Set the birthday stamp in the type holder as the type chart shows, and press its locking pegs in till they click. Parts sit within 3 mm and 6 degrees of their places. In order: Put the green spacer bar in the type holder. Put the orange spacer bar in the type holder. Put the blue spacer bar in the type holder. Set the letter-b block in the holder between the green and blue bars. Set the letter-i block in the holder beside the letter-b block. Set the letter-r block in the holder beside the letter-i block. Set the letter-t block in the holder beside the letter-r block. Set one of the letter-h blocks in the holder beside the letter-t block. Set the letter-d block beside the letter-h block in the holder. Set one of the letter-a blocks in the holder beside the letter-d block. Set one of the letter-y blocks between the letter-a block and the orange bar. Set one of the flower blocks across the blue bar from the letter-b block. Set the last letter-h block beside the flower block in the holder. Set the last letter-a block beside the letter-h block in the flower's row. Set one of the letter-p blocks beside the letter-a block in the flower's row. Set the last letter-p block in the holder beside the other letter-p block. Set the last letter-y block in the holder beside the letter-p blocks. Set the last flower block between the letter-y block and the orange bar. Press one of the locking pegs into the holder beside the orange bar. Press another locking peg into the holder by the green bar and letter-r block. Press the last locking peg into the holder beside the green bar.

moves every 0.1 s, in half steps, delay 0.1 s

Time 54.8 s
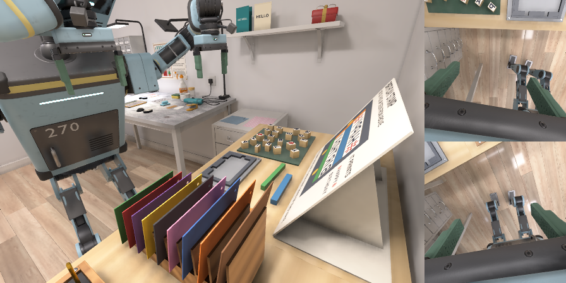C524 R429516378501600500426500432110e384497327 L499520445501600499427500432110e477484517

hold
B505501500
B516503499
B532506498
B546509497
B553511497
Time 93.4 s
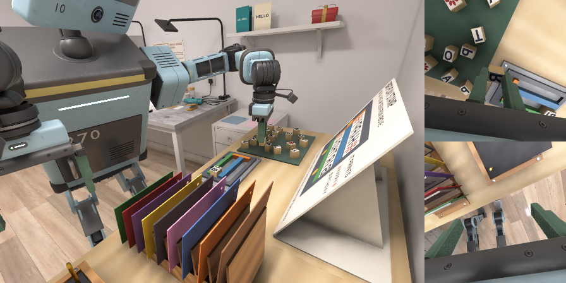C524 R430552315500600500425500434110e363507279 L534572408501600501443501418023e524507483

L428504456498600501500e515476459
L430506457500600503500
L430506457498600501500
L430504457498598501500
L428504459498600501500
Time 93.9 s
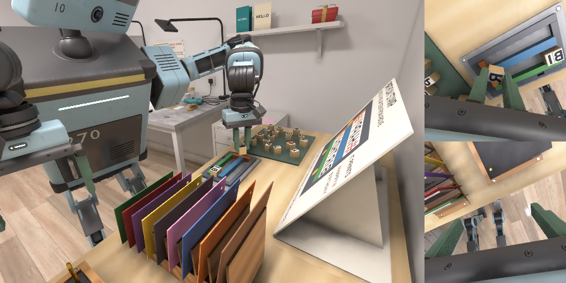C524 R430552315500600500425500434110e363507279 L515573396501600500400501496023e528499469

L431504459498598501500e508480430
L442506466500582503500
L458508475500560503500
L478504487498532501500
hold
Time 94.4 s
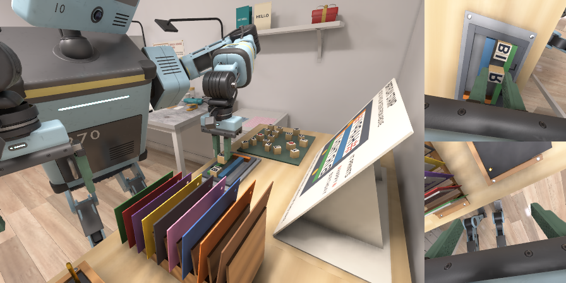C524 R430552315500600500425500434110e363507279 L502574388500600500418500557023e530495455

L500500500500502500500
hold
hold
L499512498497500497500
L497524500495500497500
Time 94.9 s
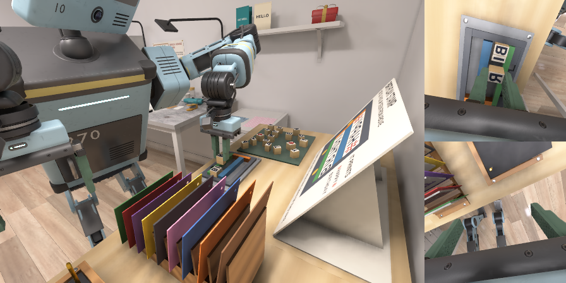C524 R430552315500600500425500434110e362507279 L502575387501600500419501558023e530495455

L496530498
L496526495
L496522498
L497518500499500498500
L498510501
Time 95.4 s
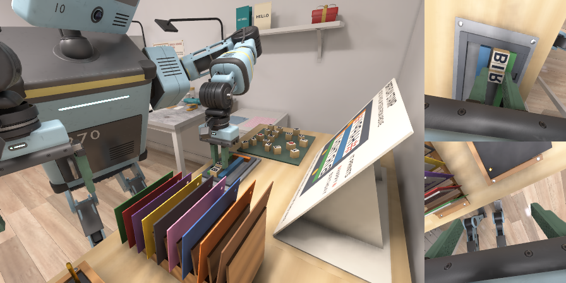C524 R430552315500600500425500434110e362507279 L501582387502600498419503558023e531497452

hold
hold
hold
L500500500500500500510
L500500500500500500507
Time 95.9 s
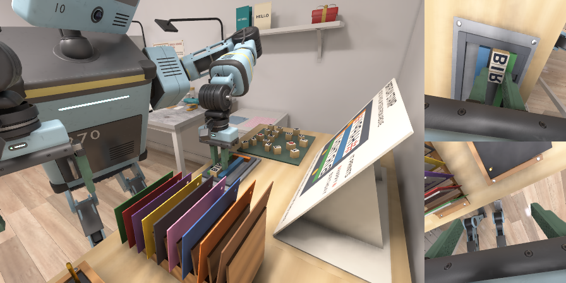C524 R430552315500600500425500434110e362507279 L501582387502600498419503558027e531497452

hold
hold
L500484500
L500454500
L514444507500494500505
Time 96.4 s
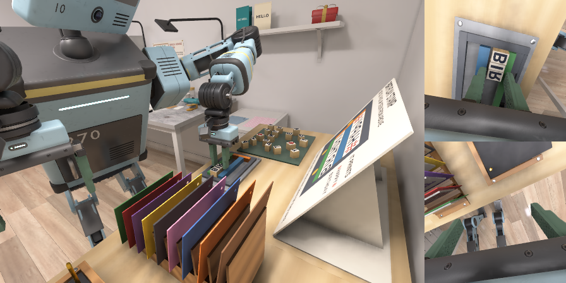C524 R430552315500600500425500434110e362507279 L501578387502600498419503558030e530495454

L536464517501486502500
L563486531501480502500e496524564
L583494539503472500500e497540574
L591498546503468500500e493540575
L596500547500468500500
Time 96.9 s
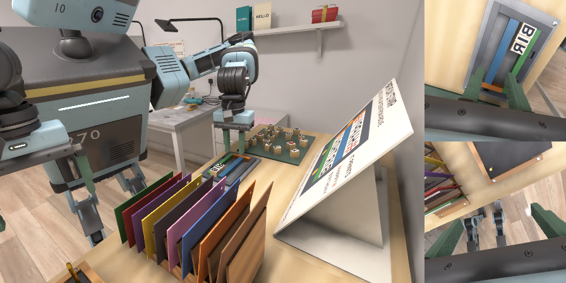C524 R430552315500600500425500434110e362507279 L518573396501600499408501540035e528501471

L596502547500468500500
L594504546503466500500
L596506545503466500500
L596508545502468499500
L585512541502472499500
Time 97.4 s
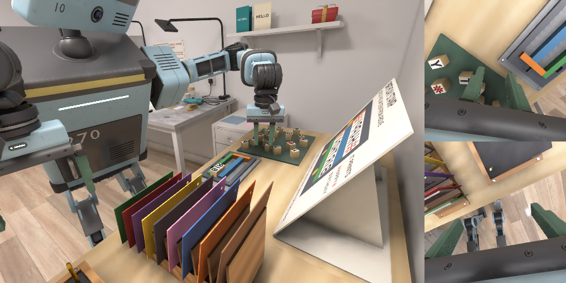C524 R430552315500600500425500434110e362507279 L543574409500600500401500511035e525509483

L567514532502476499500
L542512522500484500500
L519506510
hold
hold
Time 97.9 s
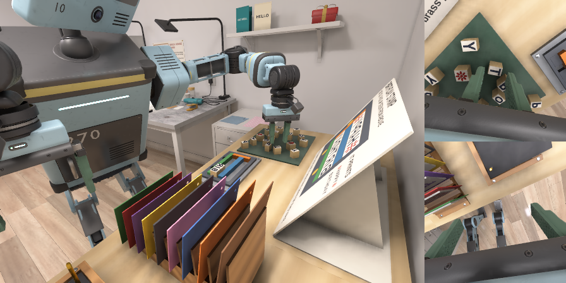C524 R430552315500600500425500434110e362507279 L553576414500600500400500499035e524511485

hold
hold
L500518500
L498534501
L498536501
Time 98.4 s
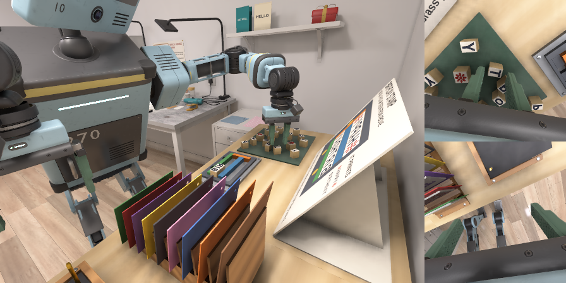C524 R430552315500600500425500434110e362507279 L553580414500600500400500499035e524511484

L500526500
L500514500
L500504500500500500482
hold
hold
